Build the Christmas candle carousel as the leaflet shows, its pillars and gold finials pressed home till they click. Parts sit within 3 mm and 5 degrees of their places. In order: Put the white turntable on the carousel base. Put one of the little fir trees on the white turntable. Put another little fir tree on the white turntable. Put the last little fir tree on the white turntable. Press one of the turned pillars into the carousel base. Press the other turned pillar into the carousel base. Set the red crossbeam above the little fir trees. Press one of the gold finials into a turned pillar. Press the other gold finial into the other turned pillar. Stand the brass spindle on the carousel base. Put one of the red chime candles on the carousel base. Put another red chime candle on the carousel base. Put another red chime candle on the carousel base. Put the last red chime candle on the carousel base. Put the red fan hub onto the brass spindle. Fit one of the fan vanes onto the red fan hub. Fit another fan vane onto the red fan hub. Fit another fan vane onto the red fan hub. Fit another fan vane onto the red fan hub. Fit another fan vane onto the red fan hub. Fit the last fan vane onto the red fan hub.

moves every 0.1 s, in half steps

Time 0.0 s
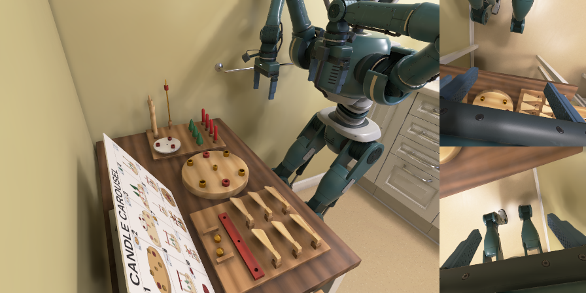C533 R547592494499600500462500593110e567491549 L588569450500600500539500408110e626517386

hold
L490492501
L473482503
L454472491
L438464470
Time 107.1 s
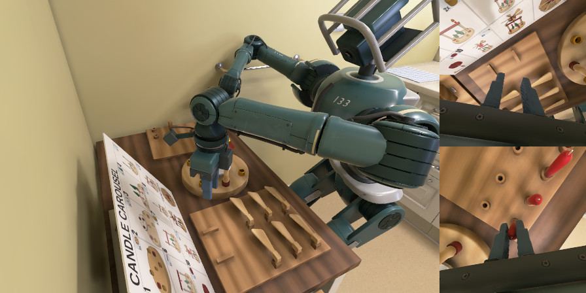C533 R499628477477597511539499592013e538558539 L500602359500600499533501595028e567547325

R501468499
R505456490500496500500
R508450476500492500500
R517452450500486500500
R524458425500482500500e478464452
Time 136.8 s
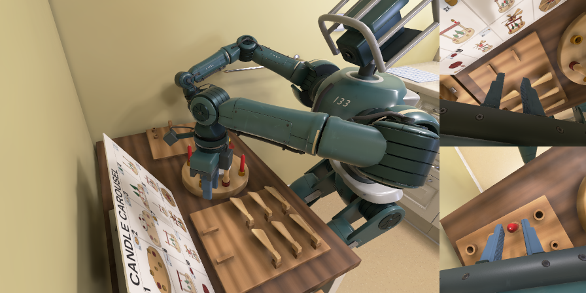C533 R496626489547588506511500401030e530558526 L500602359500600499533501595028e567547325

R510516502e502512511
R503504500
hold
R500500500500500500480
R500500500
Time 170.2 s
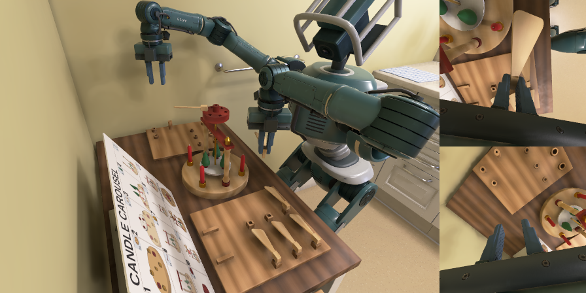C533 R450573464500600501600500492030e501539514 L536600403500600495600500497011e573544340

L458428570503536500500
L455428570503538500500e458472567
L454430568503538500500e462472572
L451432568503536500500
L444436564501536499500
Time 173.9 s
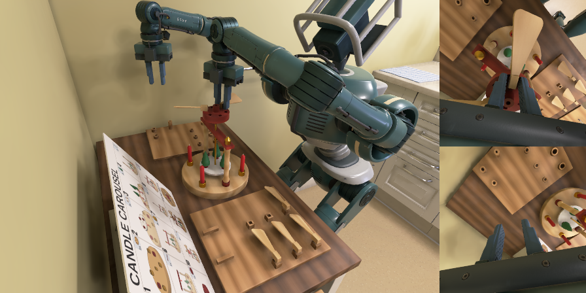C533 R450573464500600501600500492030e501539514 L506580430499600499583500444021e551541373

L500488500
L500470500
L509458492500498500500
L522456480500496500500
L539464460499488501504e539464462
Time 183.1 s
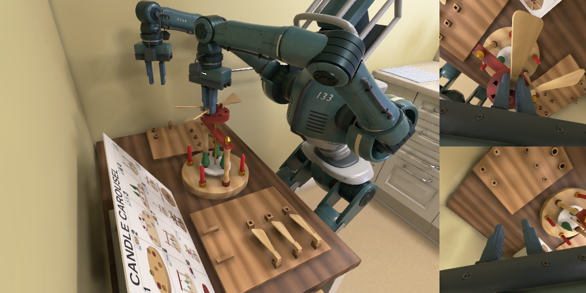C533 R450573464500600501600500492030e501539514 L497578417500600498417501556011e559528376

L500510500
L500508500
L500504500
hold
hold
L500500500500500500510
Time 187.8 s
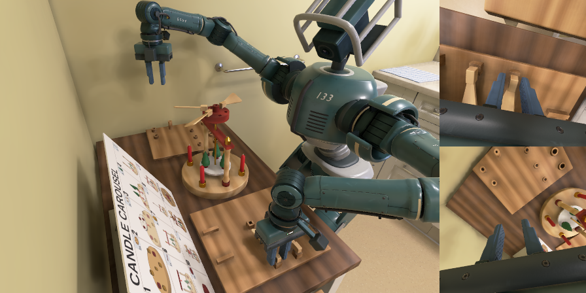C533 R450573464500600501600500492030e501539514 L541638340503600494410500456025e608563320

L500500500500502500482
hold
L500500500500500500500
hold
hold
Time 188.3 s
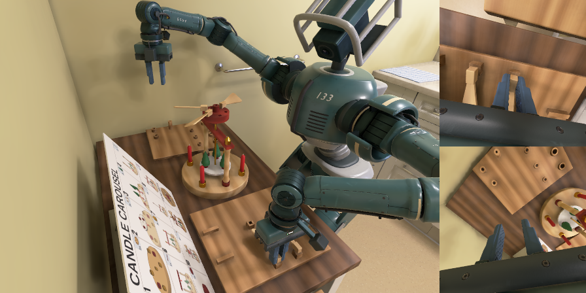C533 R450573464500600501600500492030e501539514 L541638340503600494410500457011e608563320

hold
L500496500
L500482500
L499466501
L495454510500504500500
L493448519500510500500
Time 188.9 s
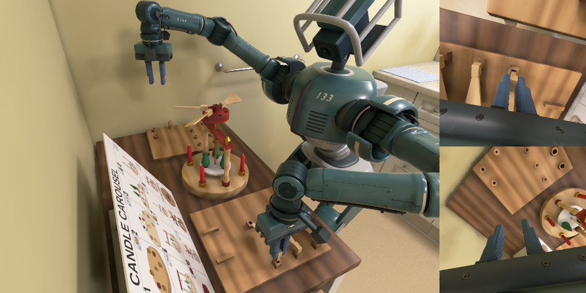C533 R450573464500600501600500492030e501539514 L541631341502600494409500458011e609561320

L488450532500522500500
L485452540500532500500
L484456544501536499500
L485458546503536500500
L484462544503536500500
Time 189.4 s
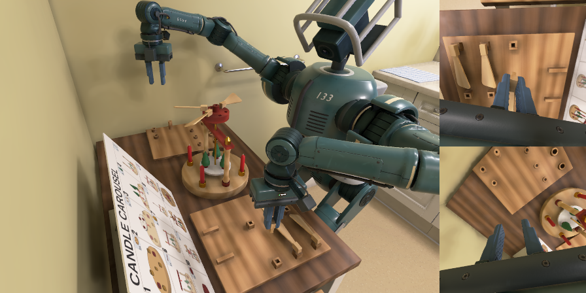C533 R450573464500600501600500492030e501539514 L537618351501600495401500484011e603556322

L484462544500536500500
L482462546500538500500e471474515
L483462547503538500500e472474517
L483464547503538500500e472476517
L483466547500536500500
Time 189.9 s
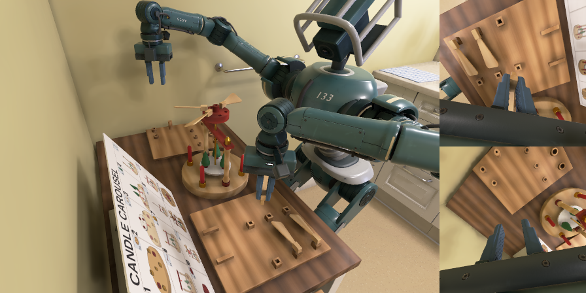C533 R450573464500600501600500492030e501539514 L532608364499600496402500520011e596549326

L483464547500536500500
L483464547501536499500
L483466547503538500500
L483466547501538499500
L483466547500536500500
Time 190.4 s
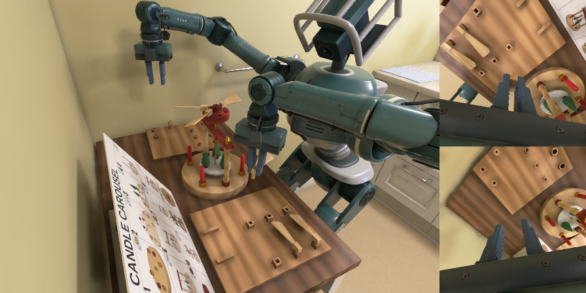C533 R450573464500600501600500492030e501539514 L527598376499600497415501552011e587544332

L482466549500536500500
L483466547501538499500
L483466547501538499500
L483468547501536499500
L482468549500536500500
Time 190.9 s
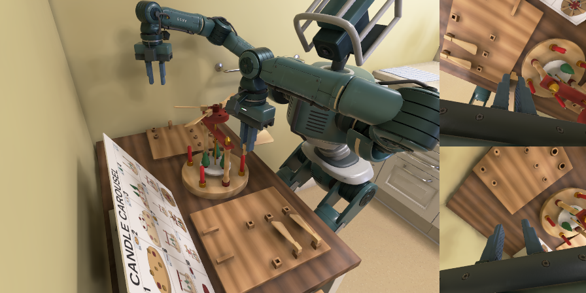C533 R450573464500600501600500492030e501539514 L522589389499600498438501578011e577540339

L483468550500536500500
L483466550501536499500
L482468549501538499500
L483470547500538500500e474486540
L482470549500536500500e475486541
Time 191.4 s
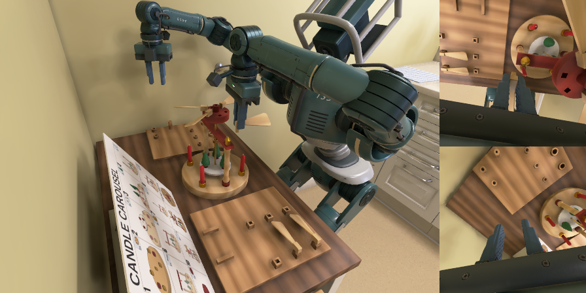C533 R450573464500600501600500492030e501539514 L517580402499600498469501595011e568537349

L483468550500536500500
L482470551501538499500
L482472551501536499500
L480476556500530500500
L480482556500524500500
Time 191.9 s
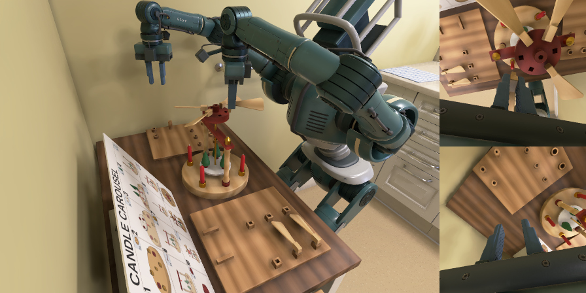C533 R450573464500600501600500492030e501539514 L512572417500600499501501600011e560535363

L485500543
L492518524500504500500
L497518508
hold
hold
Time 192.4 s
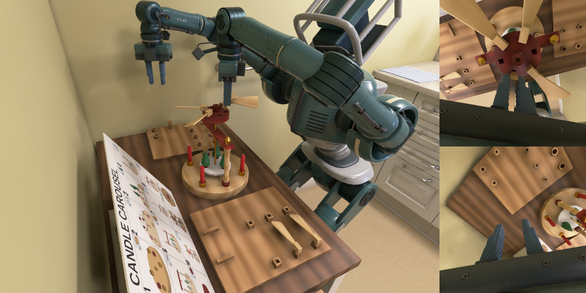C533 R450573464500600501600500492030e501539514 L509574423500600499507501600011e557536368

hold
L500502500
L500506500
L500510500
L500510500
L500508500
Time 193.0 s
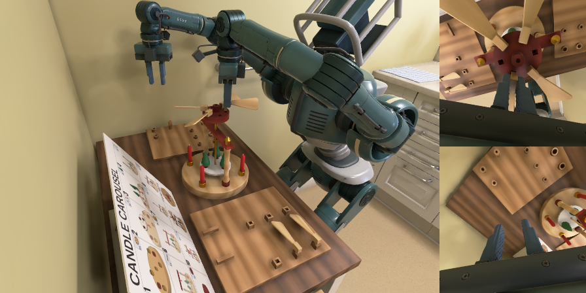C533 R450573464500600501600500492030e501539514 L510576423500600499507501600011e557536367

L500506500
L500506500
L500506500
L500508500
L501510501
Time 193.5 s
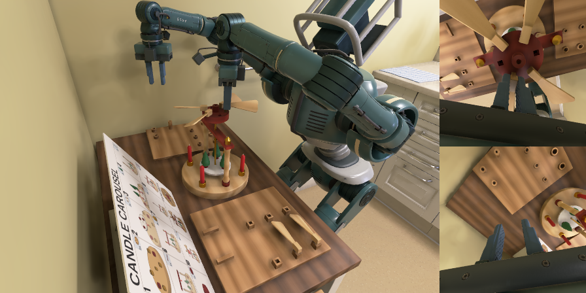C533 R450573464500600501600500492030e501539514 L510578423500600499507501600011e556537367

L501510501
L500508500
L500508500
L500508500
L500506500
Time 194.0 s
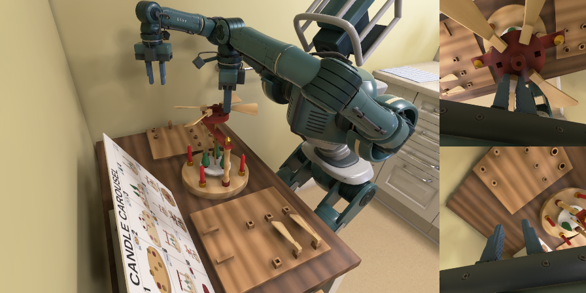C533 R450573464500600501600500492030e501539514 L510580423500600499507501600011e556538366

hold
hold
hold
L500500500500500500510
hold
hold
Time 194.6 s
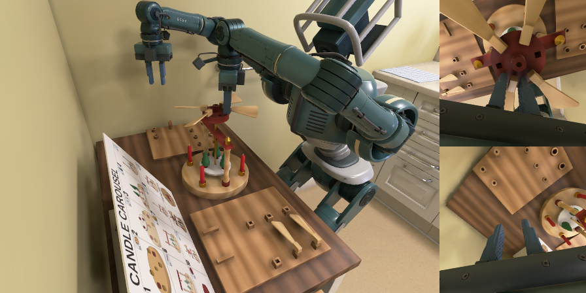C533 R450573464500600501600500492030e501539514 L510580423500600499507501600021e556538366

hold
L500488500
L500468500
L495462488500502500500
L485472468500504500500
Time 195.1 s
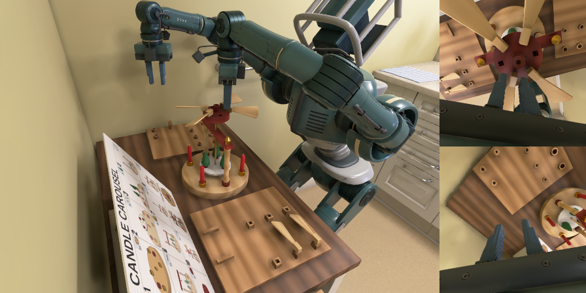C533 R450573464500600501600500492030e501539514 L509575422499600499508501600021e557536367

L483494442500510500504
L497516422500520500500
L514534412499528499500
L527544411500530497500
L534550413500530497500e542532421
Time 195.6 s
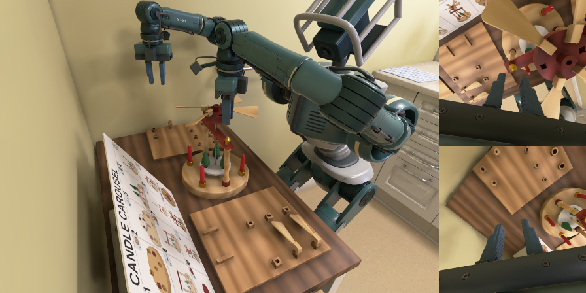C533 R450573464500600500600500492030e501539514 L511580402500600499527501596025e562543352

L538552414499532499500
L541554417499532499500
L542556419497530497500
L542556419497530497500
L544556420499532499500
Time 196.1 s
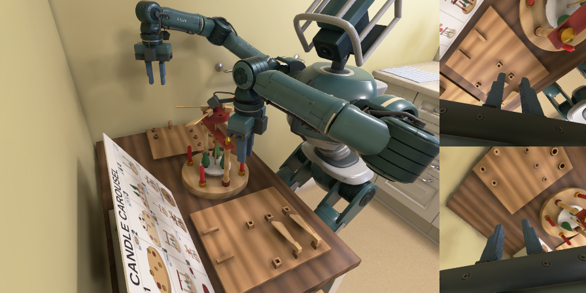C533 R450573464500600500600500492030e501539514 L522595380502600498554501584025e577554333

L545558422499532499500
L548558425497530497500
L549560426497530497500e576534461
L550560428499532499500
L553562431499532499500
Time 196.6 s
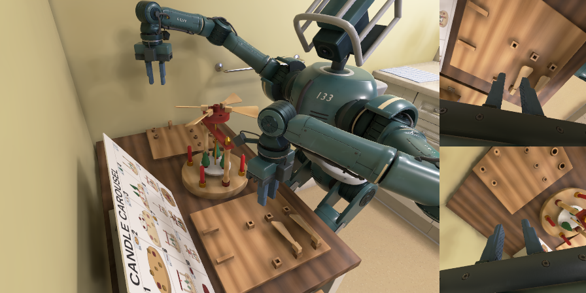C533 R450573464500600500600500492030e501539514 L536611359503600496577501564025e597565321

L554564435499530499500
L555562445499528499500
L559560458499524499500
L552552474499516499500
L541538492499508499500
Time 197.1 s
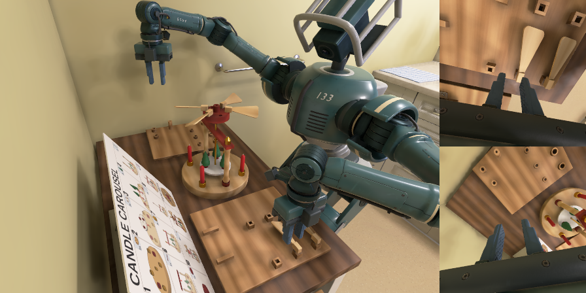C533 R450573464500600500600500492030e501539514 L551628347503600495589500545025e618574318

L527522500
hold
L501502501500500500500
hold
hold
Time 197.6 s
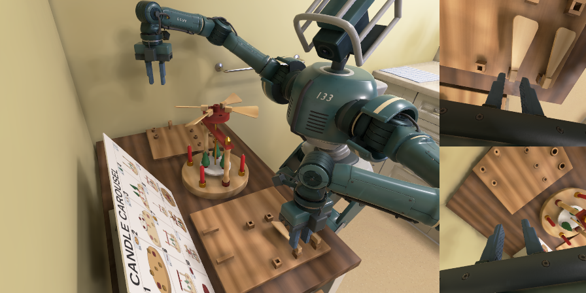C533 R450573464500600501600500492030e501539514 L555631347503600495590500543025e621576318

L501514499
L502528496
L503532497
L501526499499502501500
L500516500
